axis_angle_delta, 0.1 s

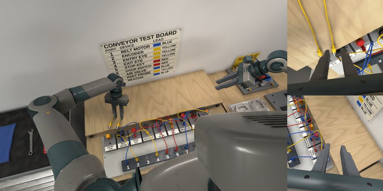R 474 -335 1187, 32 48 -82, 84 -54 1, 30. L 522 235 999, -34 16 -93, -43 -90 0, 30. Base. Camera 78 122 1861, 54 -7 -84, -23 -97 -6

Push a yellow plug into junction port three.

right position: 0.0 0.0 0.0
left position: -0.4 0.3 -0.4; rotation: 0.70 0.65 -0.30 1.7
base: 0.0 0.0 0.0
